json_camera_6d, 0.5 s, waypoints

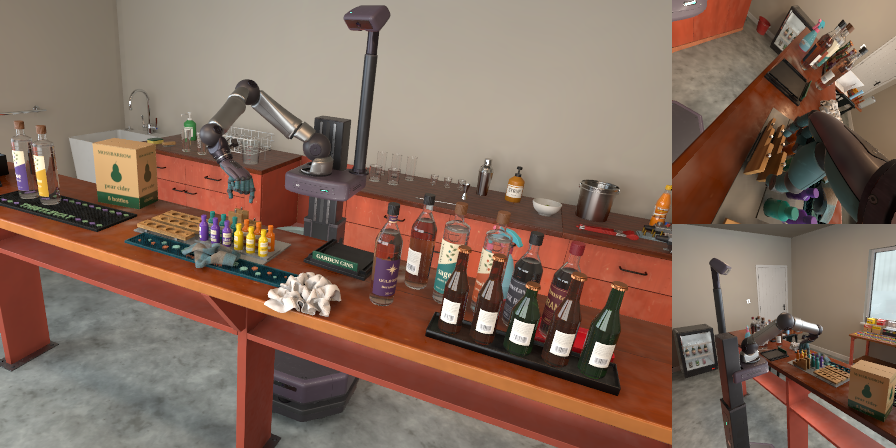R -335 -94 1662, -8 94 34, 91 21 -35, 45, tips 15 6 124, 15 88 126, 6 44 74, -10 40 67, -22 39 60. Base. Camera 674, 9 -93 -35
{"arm": {"position": [-0.335, -0.094, 1.662], "rotation": [0.397, -0.288, 0.872, 0.915, 0.205, -0.348], "gripper": 0.045, "thumb": [0.015, 0.006, 0.124], "index": [0.015, 0.088, 0.126], "middle": [0.006, 0.044, 0.074], "ring": [-0.010, 0.040, 0.067], "little": [-0.022, 0.039, 0.060]}, "base": [0.000, 0.000, 0.000]}

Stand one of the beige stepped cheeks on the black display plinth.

{"arm": {"position": [-0.337, -0.048, 1.681], "rotation": [0.381, -0.297, 0.876, 0.921, 0.207, -0.331], "gripper": 0.045, "thumb": [0.015, 0.005, 0.124], "index": [0.015, 0.088, 0.126], "middle": [0.006, 0.044, 0.075], "ring": [-0.010, 0.040, 0.067], "little": [-0.021, 0.039, 0.060]}, "base": [0.000, 0.000, 0.000]}
